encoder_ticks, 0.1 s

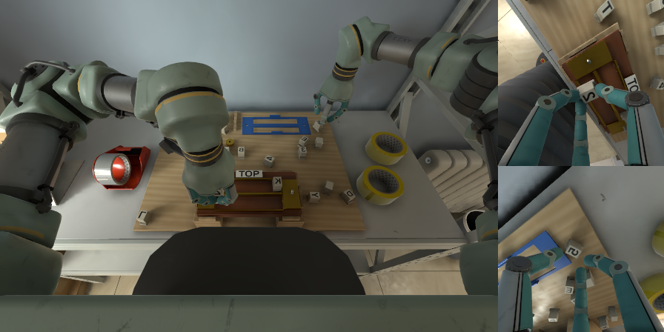R joints 97 30 -108 64 -106 95 -25, 622 -256 964, 0 0 -100, -88 -47 0, 29, tips 0 -40 147, 12 7 147, -12 7 147. L joints 87 21 -74 139 -126 128 73, 296 68 1029, 0 0 -100, 100 0 0, 18, tips 0 33 147, 9 -5 147, -8 -5 147. Torso joints 390. Base. Head 0 54. Camera 100 -1 1415, 58 0 -81, 0 -100 0
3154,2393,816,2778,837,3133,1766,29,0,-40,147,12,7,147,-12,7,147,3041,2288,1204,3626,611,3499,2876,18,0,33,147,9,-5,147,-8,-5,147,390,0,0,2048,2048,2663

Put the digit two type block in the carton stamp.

3152,2393,817,2779,836,3131,1767,29,0,-40,146,12,7,147,-12,7,147,3039,2289,1201,3626,607,3498,2875,4,0,25,145,4,1,143,-4,0,144,391,0,0,2048,2049,2663
